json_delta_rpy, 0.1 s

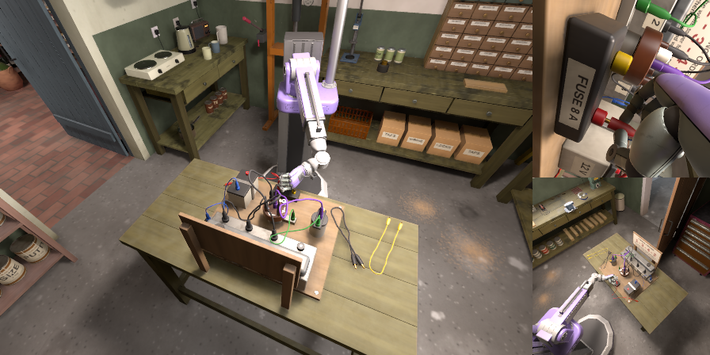R 636 -78 925, -9 -94 -32, 99 -11 4, 0, tips 17 36 104, 19 58 104, 7 33 72, -8 29 66, -17 30 58. Base. Camera 1401 -17 1762, -69 -10 -72, -12 99 -2

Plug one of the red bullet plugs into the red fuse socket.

{"arm": {"position": {"x": -0.5, "y": -0.1, "z": -2.3}}}
